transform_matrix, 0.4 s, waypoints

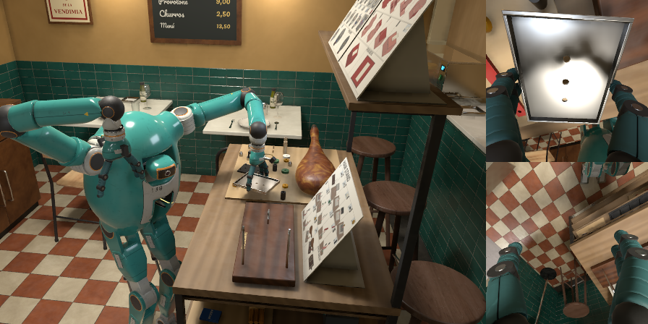R 301 -321 1194, 0 0 -100, 0 100 0, 126, tips 0 -75 146, 12 74 147, -12 74 147. L 400 295 970, 0 0 -100, 7 -100 0, 125, tips 0 69 146, 12 -73 147, -12 -73 147. Base. Camera 1212 -988 1767, -51 75 -42, 82 57 1
right matrix: -1.000 -0.001 0.001 0.301 -0.001 1.000 -0.004 -0.321 -0.001 -0.004 -1.000 1.194; gripper: 0.126; thumb: 0.000 -0.075 0.146; index: 0.012 0.074 0.147; middle: -0.012 0.074 0.147
left matrix: 0.997 0.074 0.003 0.400 0.074 -0.997 -0.004 0.295 0.002 0.004 -1.000 0.970; gripper: 0.125; thumb: 0.000 0.069 0.146; index: 0.012 -0.073 0.147; middle: -0.012 -0.073 0.147
base: 0.000 0.000 0.000

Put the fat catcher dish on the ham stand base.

right matrix: -1.000 -0.001 0.001 0.301 -0.001 1.000 -0.003 -0.321 -0.001 -0.003 -1.000 1.194
left matrix: 0.868 -0.496 0.003 0.428 -0.496 -0.868 -0.010 0.213 0.007 0.007 -1.000 0.991; gripper: 0.110; thumb: 0.000 0.042 0.150; index: 0.012 -0.052 0.152; middle: -0.012 -0.052 0.152
